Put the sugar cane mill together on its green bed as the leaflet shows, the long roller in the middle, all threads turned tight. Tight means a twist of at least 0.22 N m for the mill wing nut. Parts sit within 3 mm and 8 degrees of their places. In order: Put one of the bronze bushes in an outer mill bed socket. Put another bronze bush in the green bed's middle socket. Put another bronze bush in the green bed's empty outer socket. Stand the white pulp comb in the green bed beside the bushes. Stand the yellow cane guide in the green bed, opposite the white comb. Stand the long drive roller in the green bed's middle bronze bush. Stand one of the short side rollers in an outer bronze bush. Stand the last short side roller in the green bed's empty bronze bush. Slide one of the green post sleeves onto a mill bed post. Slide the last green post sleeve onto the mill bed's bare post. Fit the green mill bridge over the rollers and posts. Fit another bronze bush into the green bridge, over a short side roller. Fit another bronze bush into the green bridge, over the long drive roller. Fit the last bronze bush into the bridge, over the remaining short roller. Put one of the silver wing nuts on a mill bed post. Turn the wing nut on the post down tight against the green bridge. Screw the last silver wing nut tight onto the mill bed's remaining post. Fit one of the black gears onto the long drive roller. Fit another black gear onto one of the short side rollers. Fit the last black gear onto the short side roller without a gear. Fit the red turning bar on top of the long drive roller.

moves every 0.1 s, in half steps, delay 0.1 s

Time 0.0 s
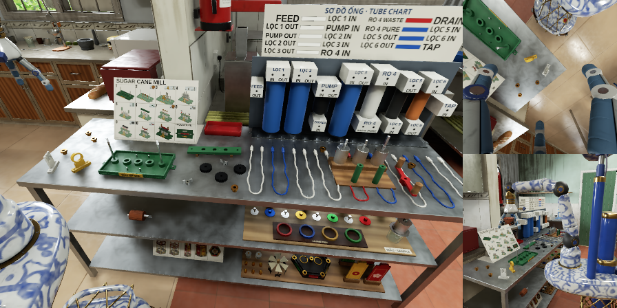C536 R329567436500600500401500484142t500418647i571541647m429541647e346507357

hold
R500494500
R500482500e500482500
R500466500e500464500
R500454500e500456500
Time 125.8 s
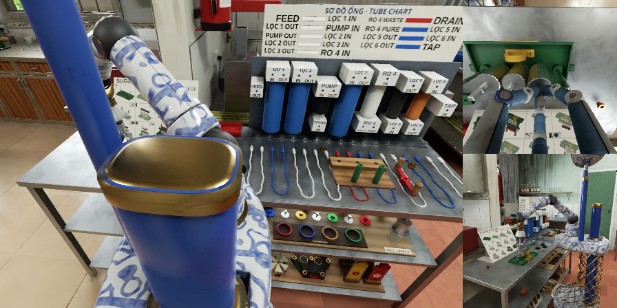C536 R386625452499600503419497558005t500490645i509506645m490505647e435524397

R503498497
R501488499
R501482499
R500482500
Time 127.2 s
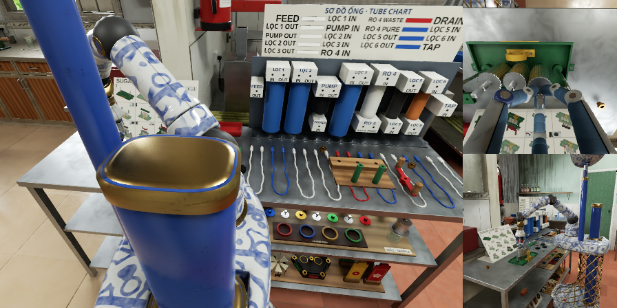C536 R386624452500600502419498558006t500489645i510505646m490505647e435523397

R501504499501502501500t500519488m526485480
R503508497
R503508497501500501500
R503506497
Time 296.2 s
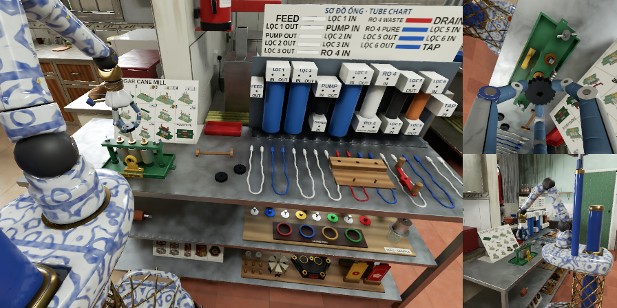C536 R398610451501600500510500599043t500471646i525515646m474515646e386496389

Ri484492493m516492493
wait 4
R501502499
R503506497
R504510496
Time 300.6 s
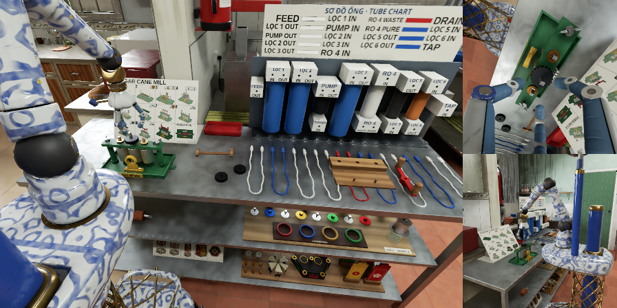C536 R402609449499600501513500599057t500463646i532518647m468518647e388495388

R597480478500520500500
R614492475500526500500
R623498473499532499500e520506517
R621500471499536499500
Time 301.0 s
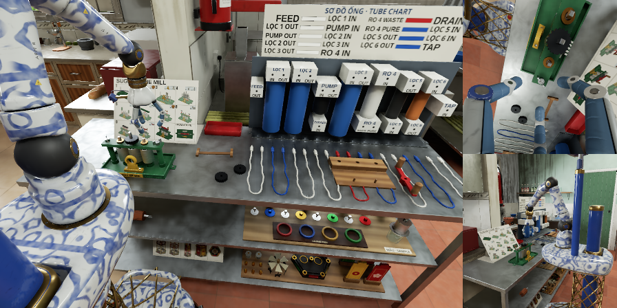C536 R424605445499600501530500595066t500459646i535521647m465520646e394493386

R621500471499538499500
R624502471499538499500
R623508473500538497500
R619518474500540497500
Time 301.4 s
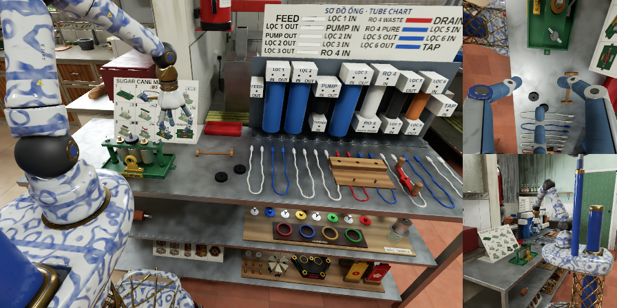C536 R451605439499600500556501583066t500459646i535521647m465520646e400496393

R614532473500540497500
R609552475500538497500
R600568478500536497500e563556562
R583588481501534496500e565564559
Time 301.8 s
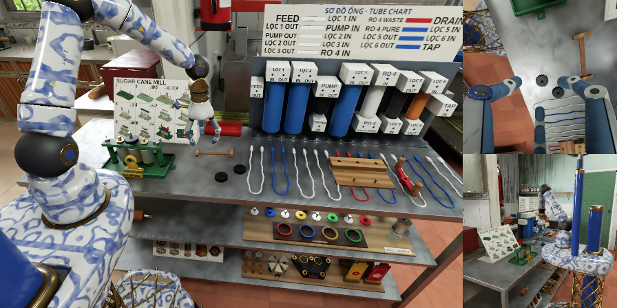C536 R475614433499600500578501563066t500459646i535521647m465520646e412504405

R565604486503532497500e564566552
R542606491501526499500e557564542
R524600496501520499500e544558532
R510580499503514497500e531546522
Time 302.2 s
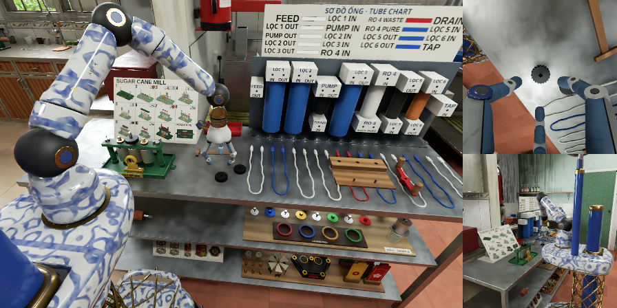C536 R488636431499600500590501544066t500459646i535521647m465520646e426519417

R501558501501510496500e520530514
R496534501e510516507
R497514500e504506501
R500504500e501502501
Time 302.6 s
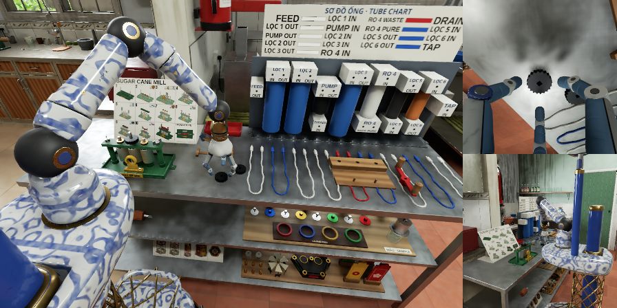C536 R489647431501600500592499539066t500459646i535521647m465520646e431527420

hold
hold
hold
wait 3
R499504501
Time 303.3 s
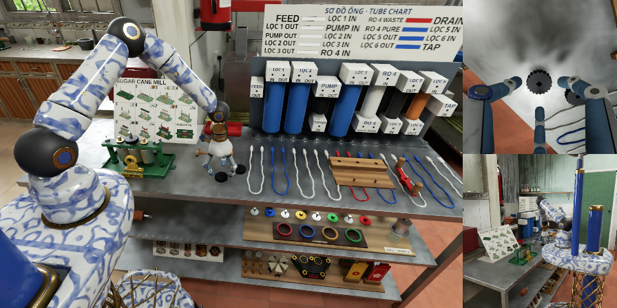C536 R489647431501600500592499539066t500459646i535521647m465520646e432527420

R497512500500500503500
R497526500
R497534500
R497528500
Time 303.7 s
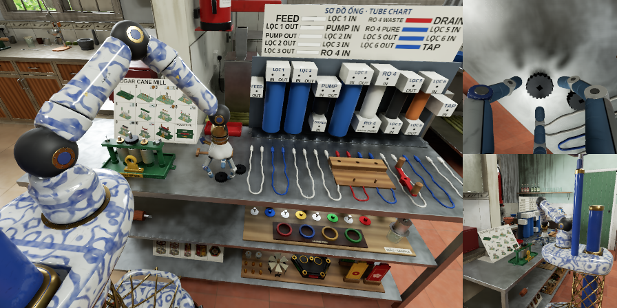C536 R488651431500600500592500539066t500459646i535521647m465520646e433529421

R500516500500502500500
hold
hold
Rt500502500i498498500m502499500
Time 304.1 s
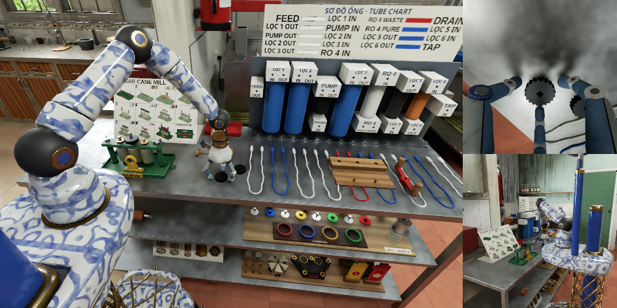C536 R488654431500600500592500538066t500459646i535521647m465520646e434531422

Rt500504500i496497500m504498500
Rt500504500m504498500
Rt500504500i496498500m504498500
Rt500504500i496498500m504498500
Rt500504500i496498500m504498500
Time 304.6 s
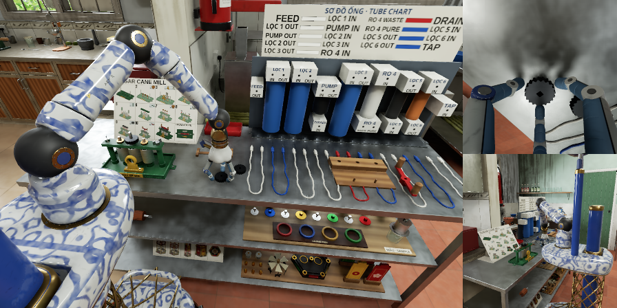C536 R488654431500600500592500538056t500463646i531518647m469518647e434531422

Rt500504500i496498500m504498500
Rt500504500i496498500m504498500
Rt500504500i496498500m504497500
R500500500t500504500i500499500m499500500
Rt500502500i496498499m504498499
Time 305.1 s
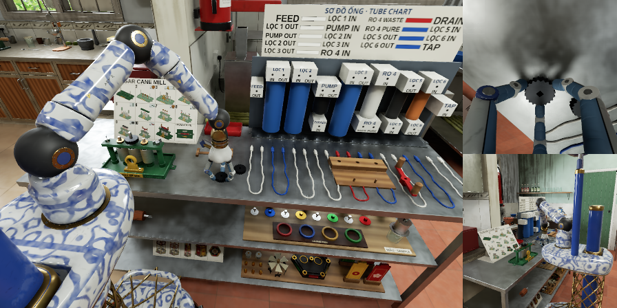C536 R488654431500600500592500538047t500469647i527516647m473516647e434531422

Rt500507498i489494496m511494496
Rt500512496i483491493m517490493
Rt500513495i483490493m517490493
R500498500i484491493
R500490500
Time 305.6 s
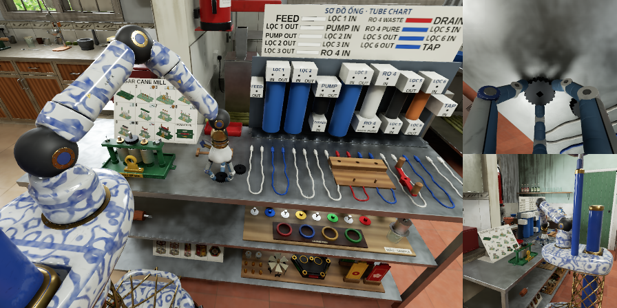C536 R488654431500600500592500538044t500470646i526515646m474515646e435531422

R500480500
R500476500t500511496
R501476499
R501484499
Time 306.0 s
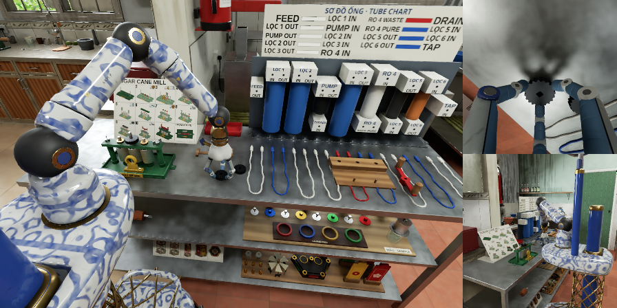C536 R488651431500600500592500538044t500470646i525515646m474515646e433529421

hold
hold
R499494501
R499488501500498500500
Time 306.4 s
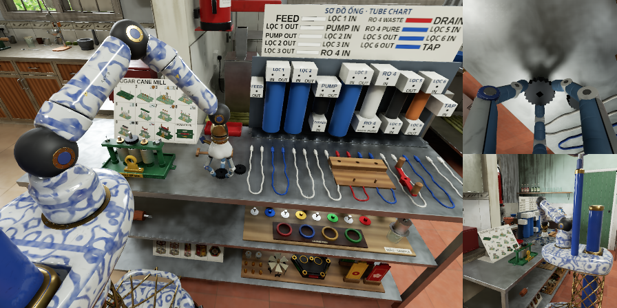C536 R488649431500600500592500538044t500470646i525515646m474515646e433528421

R497472500500494500500
R496452499500490500500
R490426501500484500500
R479408504500478500500
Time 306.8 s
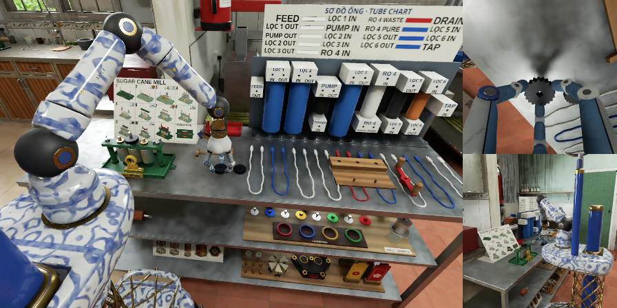C536 R487641431500600500590500543044t500470646i525515646m474515646e431524419

R460400509500470500500
R442400513499466501500t500512496m517492493e433436459
R425410516499462501500e426442455
R410426520499458501500
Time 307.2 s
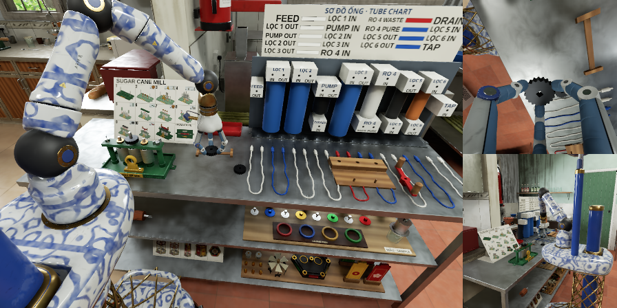C536 R477620433500600501578500563044t500470646i525515646m474515646e419510411

R400444522499456501500
R395458523499456501500
R391470525497454500500
R388480525497454500500
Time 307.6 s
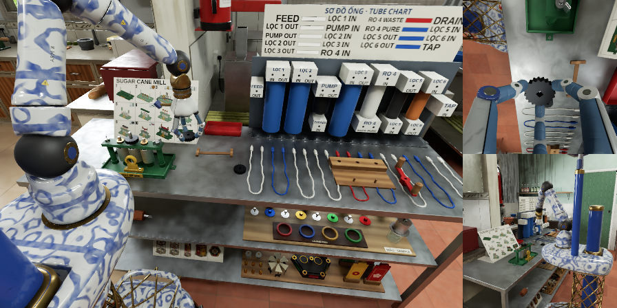C536 R456609437500600501553499585044t500470646i525515646m474515646e405499398

R386490525499454501500
R386496525500454503500
R388498525500456500500
R387498526500458500500
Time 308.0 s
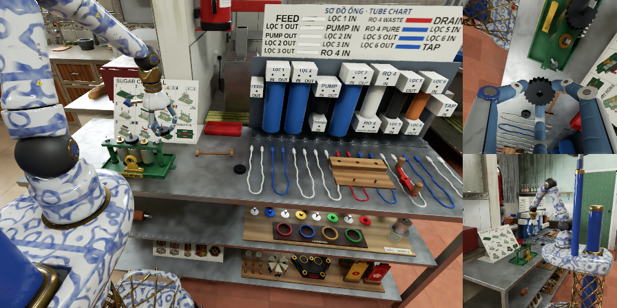C536 R431607442501600500520500598044t500470646i525515646m474515646e398495389

R383500525499460501500
R381500526499460501500
R384500526500464503500
R388502525500470503500
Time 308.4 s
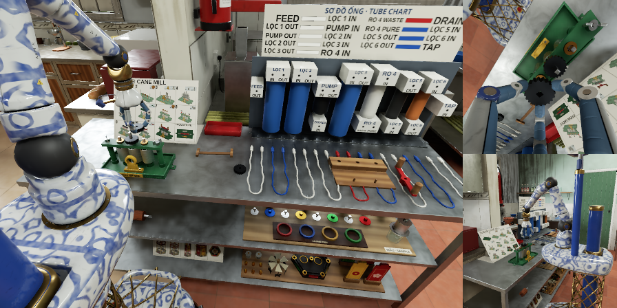C536 R406607448502600500490500599044t500470646i525515646m474515646e392494386

R404512520501476501500e463508514
R425522516501482501500
R458532509499490501500
R484536504
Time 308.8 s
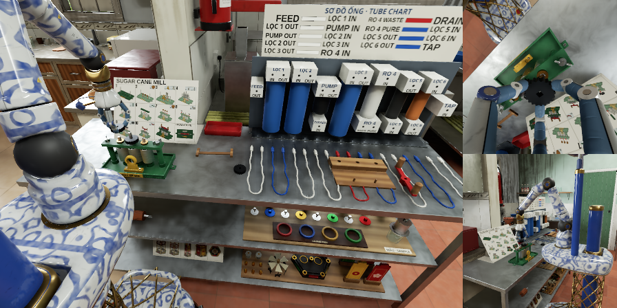C536 R387611451501600500474500596044t500470646i525515646m474515646e384496389

R499526501501500501500
R500512500
R501504499
hold
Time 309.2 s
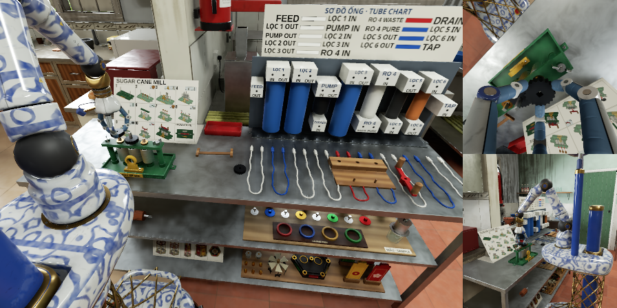C536 R386616452501600500473500596044t500470646i525515646m474515646e382498393

hold
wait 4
R501504499
R501510499
R501512499
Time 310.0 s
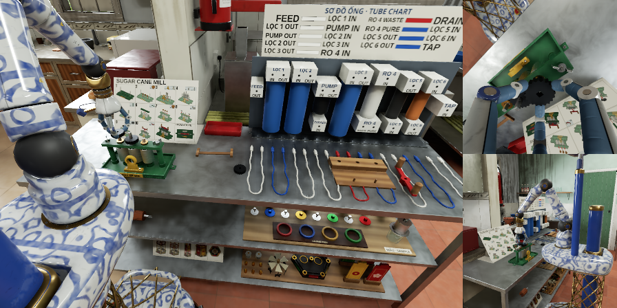C536 R386617452501600500473500596044t500470646i525515646m474515646e382498393

R500512500
R501514501
R501514501499500501500
R500514500
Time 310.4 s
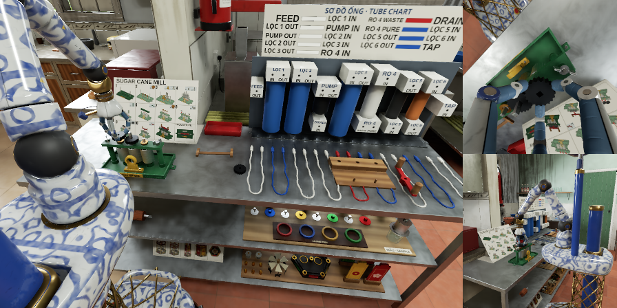C536 R386620452501600500473500596044t500470646i525515646m474515646e382499395

R500512500
R500506500
hold
hold
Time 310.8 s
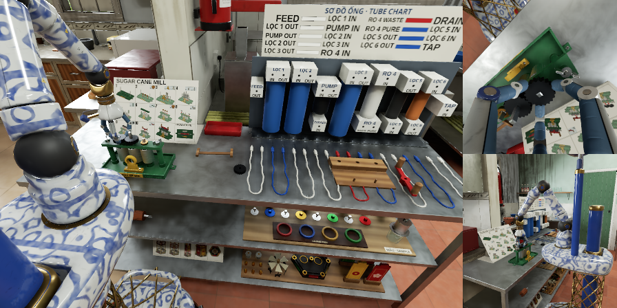C536 R386623452500600499473501596044t500470646i525515646m474515646e381500397

R500500500t500506498i492495497m509496497
Rt500499500i499500500m501500500
Ri501500500m499500500
Rt500499500i501501500m499501500
Rt500498500i501501500m498501500
Rt500497500i502501500m498501500
Rt500497500i503502500m497502500
hold
Rt500498500i502501500
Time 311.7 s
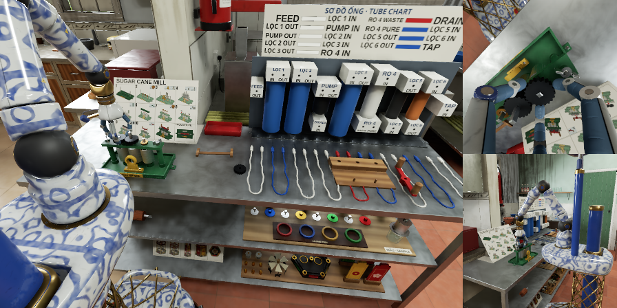C536 R386623452500600499473501596052t500466646i529517646m470517647e381500397

Ri502501500
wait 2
R501496499
R501490499
R500474500
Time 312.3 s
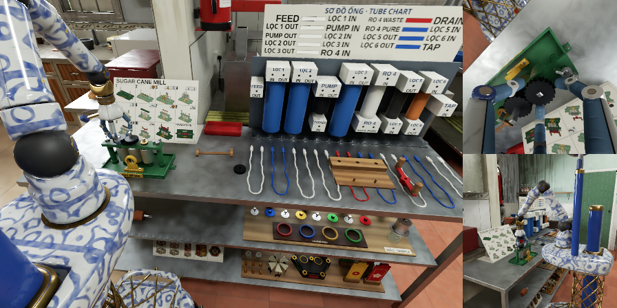C536 R386623452500600499473501596057t500464646i531518646m469518647e382500397

R506458500500504500500t500497500i503501500m497502500
R528450497500512500500t500495500i504502500m496502500
R559450494500520500500t500496500m496502500
R589460493500528500500
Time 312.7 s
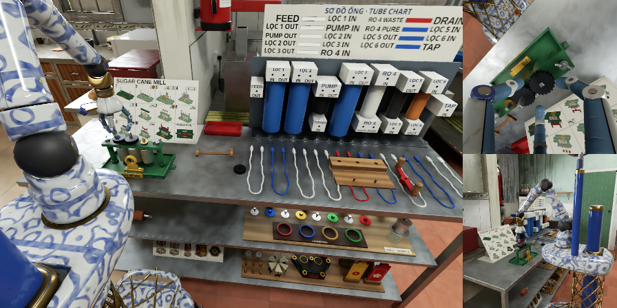C536 R389615451500600500477500597061t500461646i534519646m467519647e384497392

R610474491499536499500
R620488490499542499500
R622496491499546499500
R622498491500550500500e520510525
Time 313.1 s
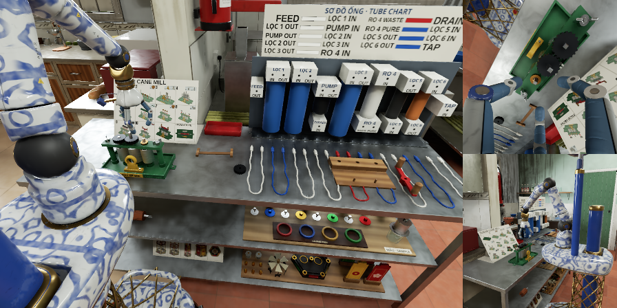C536 R411608450500600500503500600066t500459646i535520646m465520647e391495390

R619498491501550499500
R617500490500552497500
R617500490500554497500
R616500491500556497500
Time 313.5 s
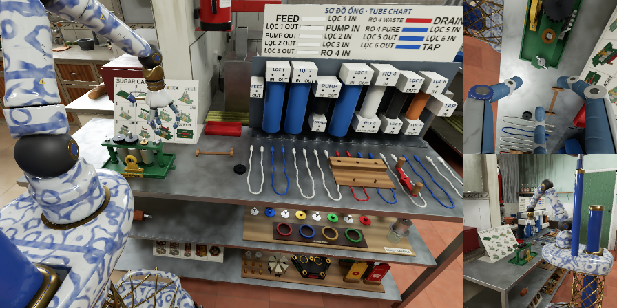C536 R437608448499600500540500591066t500459646i535520646m465520647e397498396

R615502490501556499500
R615506490501554499500
R615512490501554499500
R613520491500554497500
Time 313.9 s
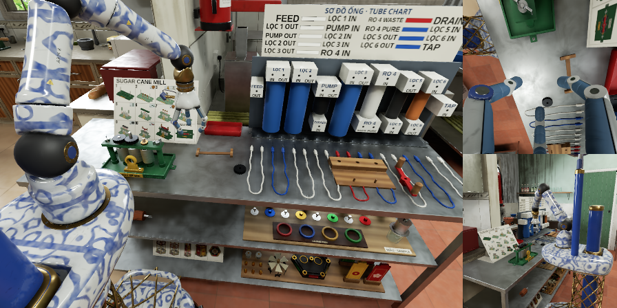C536 R463609446499600500575501567066t500459646i535520646m465520647e406504406

R613528491500554497500e558556549
R610540491503552497500e567564546
R606554492503550497500
R595572492501546499500
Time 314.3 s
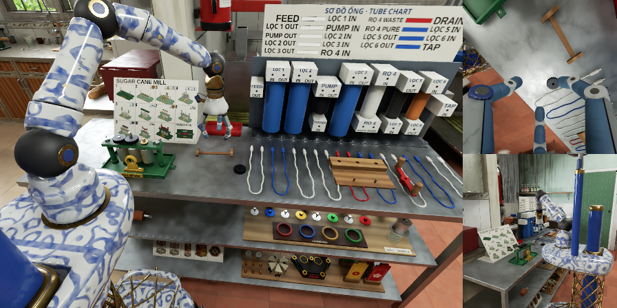C536 R487615445500600499595500531066t500459646i535520646m465520647e420517417

R579586494501542499500
R559596497503536497500
R538596498503530497500
R517580500503520497500
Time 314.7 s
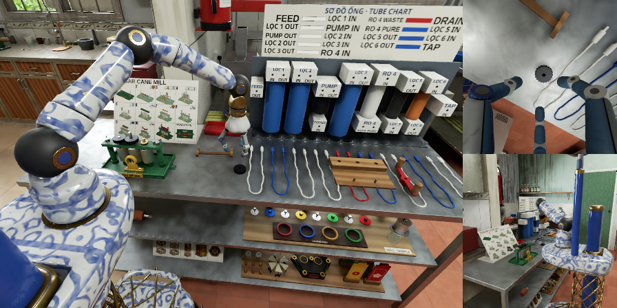C536 R505633443499600499600501499066t500459646i535520646m465520647e436534423

R506558500503512497500
R499534501501506499500
R499516501
hold
